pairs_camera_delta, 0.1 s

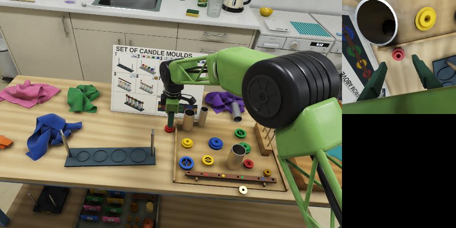R -4 26 995, -7 73 68, 0 68 -73, 64. Base. Camera 760, 8 -73 -68

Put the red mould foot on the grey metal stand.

position x=-1 y=+12 z=+13 rotation rx=+0.3 ry=+0.4 rz=+0.4 | base forward=+0 left=+0 turn_left=+0.0
